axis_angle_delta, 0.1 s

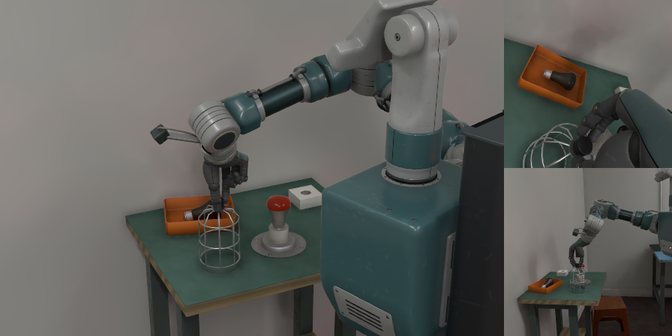R 539 -64 140, 0 0 -100, 64 -77 0, 22, tips 15 28 124, 24 64 126, 6 66 125, -10 40 66, -21 39 60. Camera -570 863 862, 67 -61 -41, -68 -73 -1

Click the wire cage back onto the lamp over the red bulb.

position: 0.0 0.0 0.0; gripper: 1.4; thumb: 0.0 0.4 0.0; index: 0.0 -0.6 0.0; middle: 0.0 -0.5 0.0; ring: 0.0 0.0 -0.1; little: 0.0 0.0 0.0
